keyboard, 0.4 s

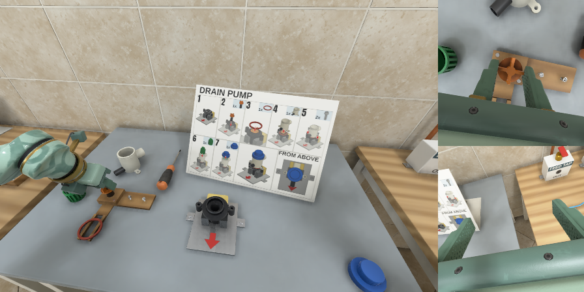R 461 98 180, 18 64 75, 98 -3 -21, 110. L -327 420 346, 5 91 40, 99 1 -14, 35. Base. Head 8 39. Camera 487, 0 63 78, 100 0 0

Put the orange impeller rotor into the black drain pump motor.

L> r20 w1 x10
